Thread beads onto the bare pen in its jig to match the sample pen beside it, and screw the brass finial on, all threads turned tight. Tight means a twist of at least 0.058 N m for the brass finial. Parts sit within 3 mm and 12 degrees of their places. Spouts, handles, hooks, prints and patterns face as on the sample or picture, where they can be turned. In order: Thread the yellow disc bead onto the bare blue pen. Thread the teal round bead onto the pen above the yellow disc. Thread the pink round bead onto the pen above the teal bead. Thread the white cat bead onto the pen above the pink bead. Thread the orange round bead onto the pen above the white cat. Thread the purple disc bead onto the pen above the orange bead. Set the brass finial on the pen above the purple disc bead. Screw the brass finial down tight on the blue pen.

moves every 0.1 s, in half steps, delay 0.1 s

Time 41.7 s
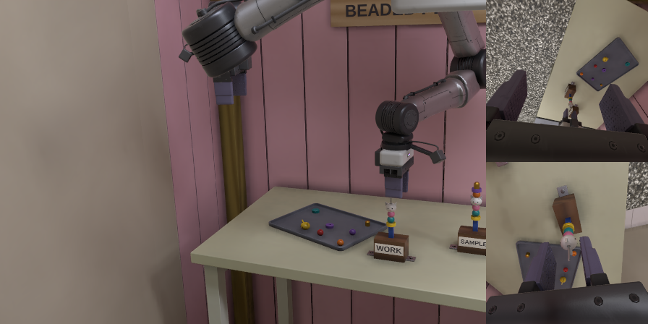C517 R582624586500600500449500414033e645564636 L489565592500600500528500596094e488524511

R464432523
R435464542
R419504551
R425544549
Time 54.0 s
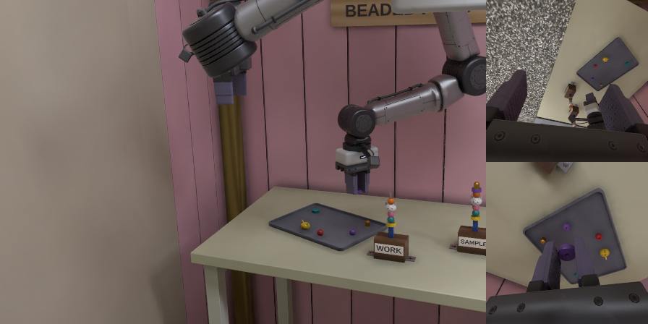C517 R565632611500600500408500461021e641566635 L489565592500600500528500596094e488524511

R552460421
R546476426
R534492443
R521500467
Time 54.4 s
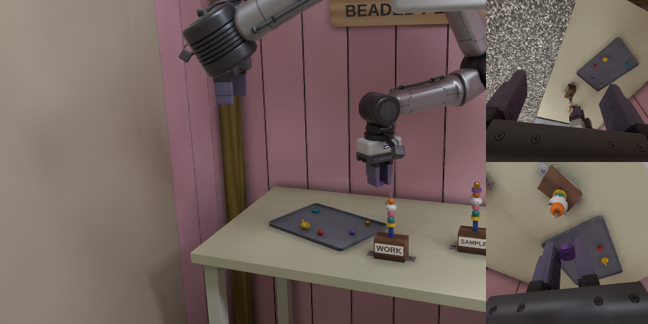C517 R576622594500600500408500461021e650562626 L489565592500600500528500596094e488524511

hold
R503500497
hold
hold
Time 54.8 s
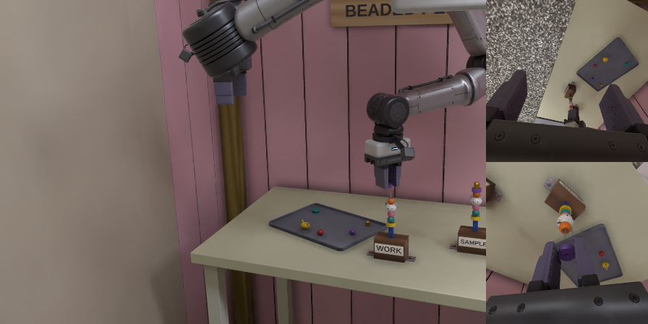C517 R578623591500600500408500461021e651562625 L489565592500600500528500596094e488524511

R506506489
R509510478
R508508482
R502506493
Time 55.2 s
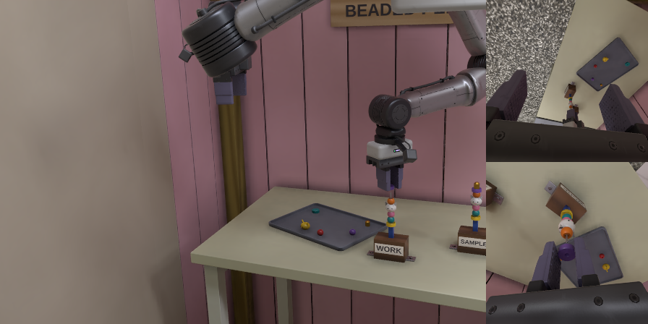C517 R579624588500600500408500461021e652562623 L489565592500600500528500596094e488524511

R500506503
R500506500
R500510500
R500516500
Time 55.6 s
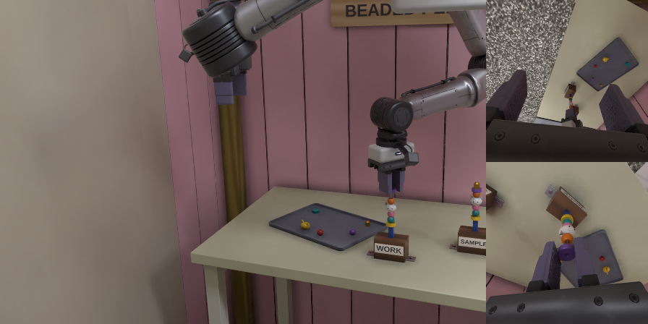C517 R579625588500600500408500461021e651562623 L489565592500600500528500596094e488524511

R500520500
R500518500
R500510500
hold
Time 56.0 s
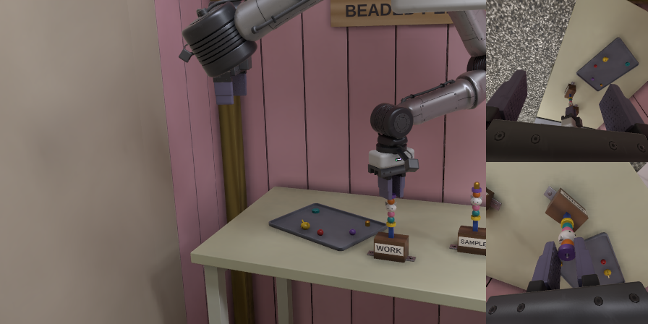C517 R579629588500600500408500461021e651562622 L489565592500600500528500596094e488524511

R500502500
hold
R500502500500498500509
hold
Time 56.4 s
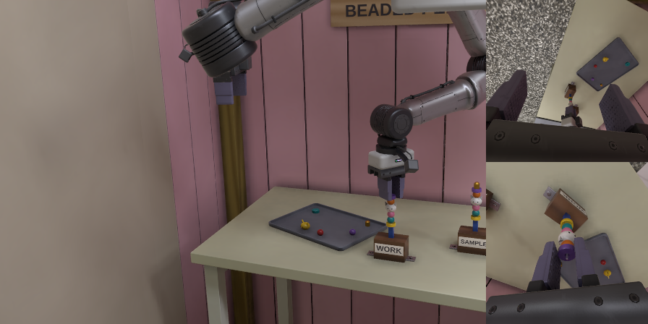C517 R579629588500600500408500461021e650562622 L489565592500600500528500596094e488524511

hold
hold
hold
hold
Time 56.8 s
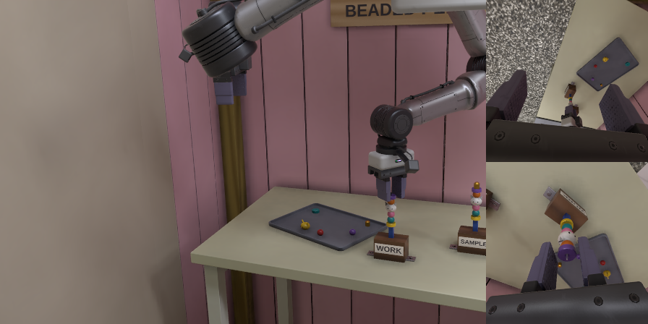C517 R579629588500600500408500460030e650562622 L489565592500600500528500596094e488524511

R500496500
R500480500e504498507
R500466506500504500500e508496506
R498478524500516500500e513494505
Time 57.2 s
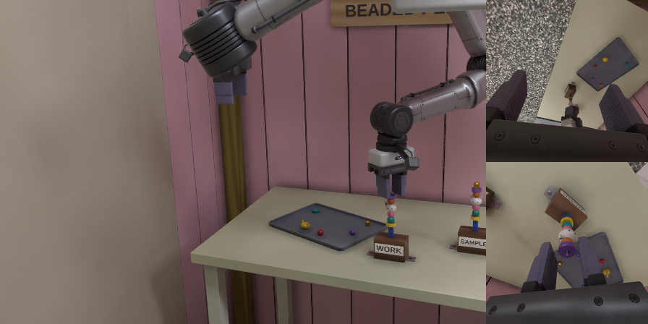C517 R579626588500600500408500460030e651562623 L489565592500600500528500596094e488524511

R496502542500528500500
R494526555500536500500
R493540556500538500500
R493546556500538500500
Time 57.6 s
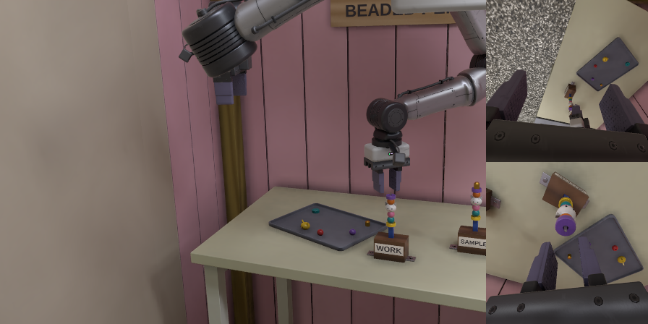C517 R578628597500600500402500481030e653561623 L489565592500600500528500596094e488524511

R493548556500538500500
R493548559500538500500e491504503
R493546559501538501500e489506502
R493546559501538501500e486508500
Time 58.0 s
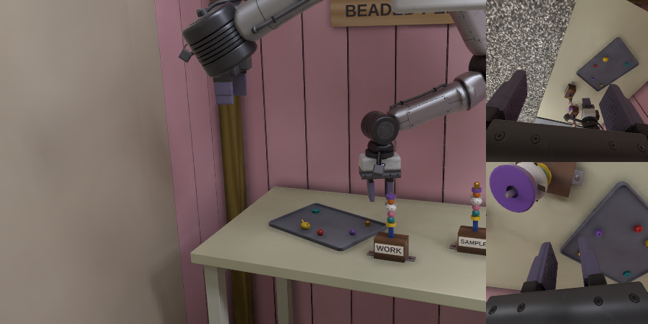C517 R576640611500600500401500513030e651562623 L489565592500600500528500596094e488524511

R493548556500538500500
R493548556500538500500
R493546559500538500500
R493546559500538500500
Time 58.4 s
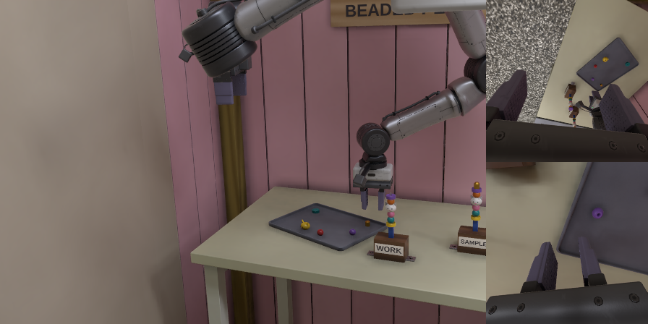C517 R575649622500600500407500537030e648564622 L489565592500600500528500596094e488524511

R493544556500536500500
R494536544500528500500
R498524532501520501500
R498512516501510501500
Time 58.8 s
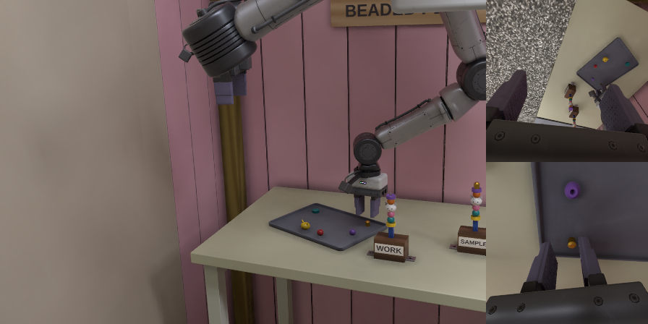C517 R574657633500600499418500558030e642566622 L489565592500600500528500596094e488524511

hold
R500500500
hold
R500502500500500500492
R500516500e493504507
